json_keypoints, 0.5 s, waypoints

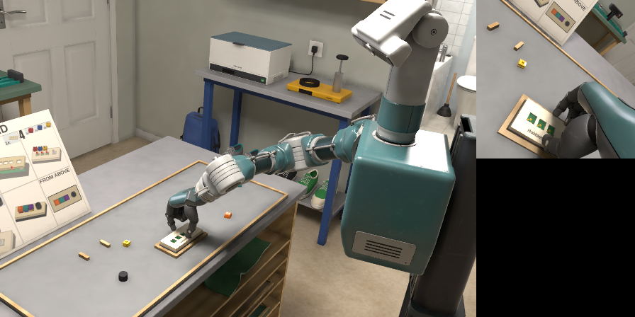R 499 -90 43, 1 0 -100, 97 -25 1, 17, tips 16 27 124, 15 73 125, 6 44 74, -10 40 66, -22 40 59. Base. Camera 90 878 762, 25 -87 -43, -95 -31 8
{"arm": {"points": [497.6, -89.6, 162.6, 481.3, -85.2, 42.4, 516.9, -94.5, 42.9], "thumb": [15.7, 26.6, 124.0], "index": [15.0, 73.3, 125.4], "middle": [6.4, 43.6, 73.9], "ring": [-9.7, 40.1, 65.9], "little": [-21.7, 39.6, 59.2]}, "base": [0.0, 0.0, 0.000]}

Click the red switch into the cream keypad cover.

{"arm": {"points": [481.5, -97.0, 186.0, 474.6, -89.7, 64.1, 519.9, -100.7, 70.0], "thumb": [15.4, 17.9, 124.2], "index": [15.0, 75.6, 125.6], "middle": [6.3, 43.5, 73.9], "ring": [-9.8, 40.2, 65.9], "little": [-21.5, 39.4, 59.6]}, "base": [-0.2, -0.2, 0.000]}
